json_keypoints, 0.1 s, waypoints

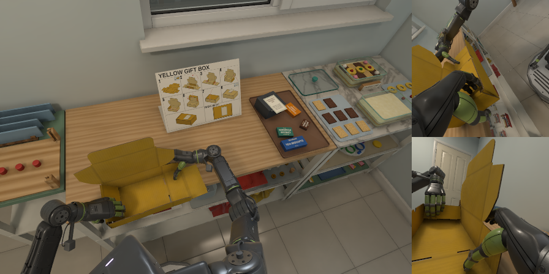R 521 -127 48, -16 76 -63, 49 61 62, 96, tips 18 -11 122, 21 99 126, 4 106 125, -12 107 122, -28 105 102. L 385 119 42, 9 -2 -100, -4 100 -2, 59, tips 15 -17 124, 21 -91 125, 4 -90 125, -13 -86 121, -27 -74 109. Base. Camera 41 -79 980, 53 -24 -82, -32 -95 7
{"right": {"points": [539.8, -218.7, 123.8, 491.9, -162.9, 12.5, 549.1, -91.8, 84.1], "thumb": [18.1, -10.8, 122.0], "index": [20.6, 99.2, 125.8], "middle": [4.1, 106.3, 125.3], "ring": [-12.0, 107.1, 121.5], "little": [-27.6, 104.9, 101.8]}, "left": {"points": [373.8, 121.4, 161.8, 383.6, 158.6, 41.5, 386.5, 79.7, 43.2], "thumb": [15.4, -16.7, 124.5], "index": [21.3, -90.9, 125.0], "middle": [4.1, -90.4, 125.3], "ring": [-12.6, -85.7, 121.4], "little": [-27.3, -74.3, 109.3]}, "base": [0.0, 0.0, 0.000]}

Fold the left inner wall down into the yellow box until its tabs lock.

{"right": {"points": [536.0, -217.4, 112.1, 488.9, -159.4, 1.7, 545.9, -89.8, 74.9], "thumb": [8.0, -14.8, 120.3], "index": [21.6, 97.3, 125.8], "middle": [4.1, 106.2, 125.1], "ring": [-12.2, 107.4, 121.2], "little": [-27.7, 105.1, 102.0]}, "left": {"points": [382.2, 121.6, 157.5, 389.0, 158.2, 37.4, 388.4, 82.7, 38.0], "thumb": [15.4, -18.7, 124.5], "index": [21.2, -89.6, 125.2], "middle": [4.0, -91.2, 125.3], "ring": [-12.6, -86.0, 121.5], "little": [-27.2, -67.9, 109.3]}, "base": [-0.1, 0.1, 0.000]}
